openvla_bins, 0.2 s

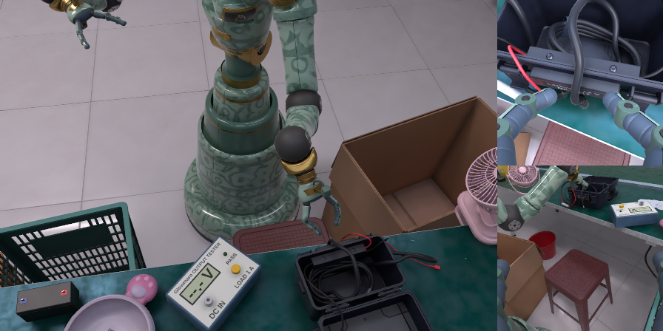R -307 -281 938, 75 64 -18, -64 63 -44, 83, tips 0 -50 96, 0 49 97. L 149 115 838, 40 90 18, -88 43 -20, 28, tips 0 19 97, 0 -19 97. Camera 850, 1 -60 -80

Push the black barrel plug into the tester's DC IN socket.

128 128 128 128 128 128 255 128 128 128 128 128 128 121 131 144 101 129 133 85 128 128 128 128 128 128
